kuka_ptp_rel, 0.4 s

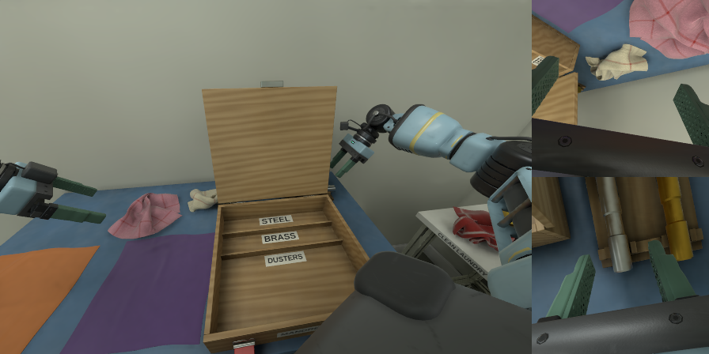R joints 130 81 -101 70 -58 83 -75, 494 -570 116, 25 46 -85, 88 -47 0, 52. L joints 130 29 -96 66 126 -67 -48, 653 101 189, 10 -61 -79, 98 18 -1, 110. Torso joints 384. Base. Head -35 35. Camera 195 -50 464, 67 -47 -57, -57 -82 0

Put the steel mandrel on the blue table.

R: PTP_REL {A1 -2.02, A2 -1.09, A3 -0.20, A4 1.08, A5 1.74, A6 -2.27, A7 1.28}
R: GRIP(49.0)
